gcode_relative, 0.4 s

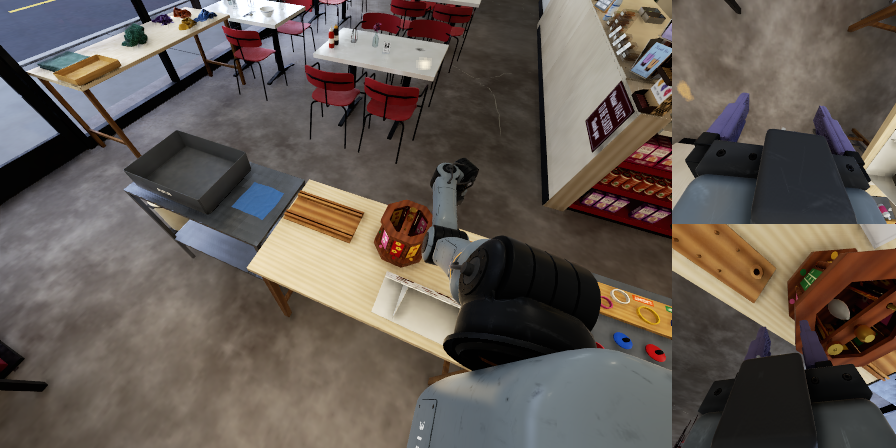R 60 -800 236, 0 0 -100, 66 75 0, 44. L 277 168 290, 18 0 -98, 0 -100 0, 94. Base. Head -66 55. Camera 190 -66 1021, 24 -52 -82, -91 -41 0

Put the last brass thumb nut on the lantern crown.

T1 G91 G1 X-66.7 Y13.2 Z-41.1 A0.1 B0.2 C16.5 S44.2
